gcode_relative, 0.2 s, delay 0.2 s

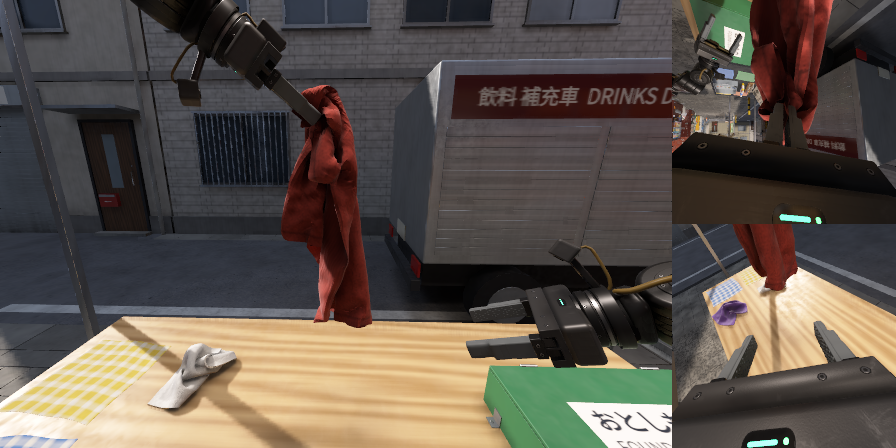R 466 -213 1137, 44 77 -47, 87 -50 0, 80. L 546 38 1448, 36 -72 -60, 93 28 22, 5. Base. Head 0 14. Camera 144 0 1380, 97 0 -24, 0 -100 0

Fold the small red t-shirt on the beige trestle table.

T2 G91 G1 X1.1 Y1.0 Z-3.2 A3.1 B-4.0 C-4.7 S0.0
